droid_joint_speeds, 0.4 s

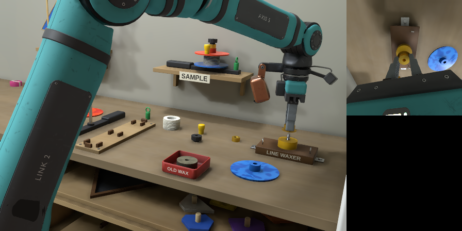R joints 6 19 85 0 75 -129, 844 -83 86, 0 0 -100, -84 -55 0, 27. Camera -42 -544 370, 67 69 -28, 72 -69 4

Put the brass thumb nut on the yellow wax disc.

[0.00, 0.00, 0.01, 0.00, -0.01, 0.00, 1.00]
